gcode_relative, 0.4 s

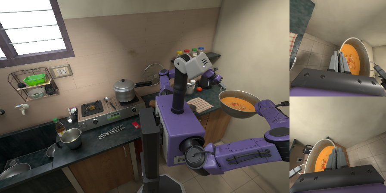R 651 37 379, 68 50 -53, 21 -83 -51, 7. L 572 360 376, 72 -22 -66, 21 -83 52, 7. Base. Camera -174 -557 974, 8 83 -55, 99 -13 -5

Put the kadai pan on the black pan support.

T1 G91 G1 X0.0 Y0.0 Z0.0 A0.0 B0.0 C0.0 S0.0
T2 G91 G1 X0.0 Y0.0 Z0.0 A0.0 B0.0 C0.0 S0.0
M100 (base) -4.2 0.0 -0.4
